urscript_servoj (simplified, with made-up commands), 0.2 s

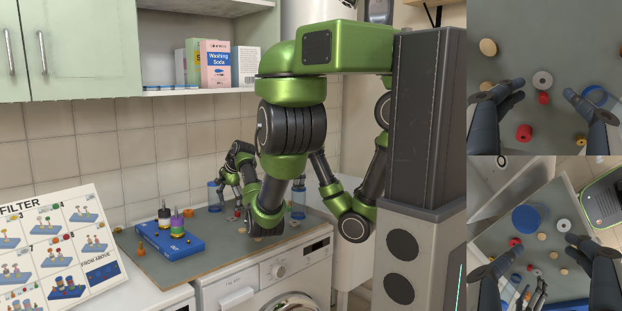R joints -16 10 143 -33 -109 -162, 459 -190 176, 16 -8 -98, -88 43 -18, 64, tips 0 -41 145, 12 40 147, -12 40 147. L joints -28 32 89 -24 -87 -147, 634 -19 74, 0 0 -100, 98 19 0, 59, tips 0 38 146, 12 -38 147, -12 -38 147. Torso joints 566. Base. Camera -416 737 546, 79 -58 -21, -60 -80 -3
right: servoj([-0.2806, 0.1764, 2.5025, -0.5774, -1.8951, -2.8237])
right: rq_move(125)
right: set_thumb([0.000, -0.041, 0.145])
right: set_index([0.012, 0.040, 0.147])
right: set_middle([-0.012, 0.040, 0.147])
left: servoj([-0.4833, 0.5530, 1.5477, -0.4153, -1.5205, -2.5714])
left: rq_move(136)
left: set_thumb([0.000, 0.038, 0.146])
left: set_index([0.012, -0.038, 0.147])
left: set_middle([-0.012, -0.038, 0.147])
set_torso([0.566])
set_base([0.000, 0.000, 0.0000])

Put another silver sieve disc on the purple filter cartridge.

right: servoj([-0.2780, 0.0654, 2.4457, -0.4668, -1.8865, -2.7315])
right: rq_move(124)
right: set_middle([-0.012, 0.040, 0.146])
left: servoj([-0.4836, 0.5527, 1.5489, -0.4157, -1.5210, -2.5713])
left: rq_move(135)
left: set_thumb([0.000, 0.038, 0.145])
set_base([0.000, 0.000, 0.0003])
